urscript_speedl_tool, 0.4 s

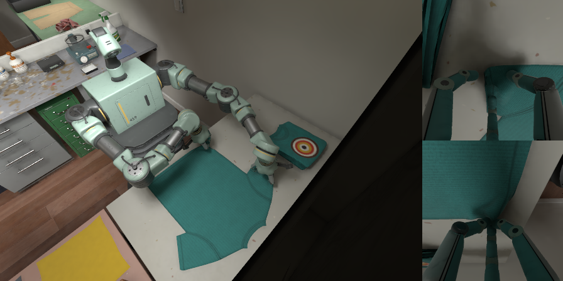R -72 866 668, 24 95 22, -25 -16 95, 0, tips 0 -11 146, 3 3 148, -6 1 149. L 202 881 498, 18 97 16, 24 11 -96, 58, tips 0 37 146, 32 -19 146, -32 -19 146. Base. Camera 901, -4 78 62, 100 6 0

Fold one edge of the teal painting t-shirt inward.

speedl(in_tool([0.000, 0.000, 0.000, 0.00, 0.00, 0.00]), a=5) # right
rq_move(164) # right
set_thumb([0.000, 0.000, 0.000]) # right
set_index([0.000, 0.000, 0.000]) # right
set_middle([0.000, 0.000, 0.000]) # right
speedl(in_tool([-0.003, 0.002, 0.000, 0.00, 0.00, 0.00]), a=5) # left
rq_move(251) # left
set_thumb([0.000, -0.043, -0.010]) # left
set_index([-0.043, 0.025, -0.015]) # left
set_middle([0.044, 0.025, -0.015]) # left
set_base([0.000, 0.000, 0.000])
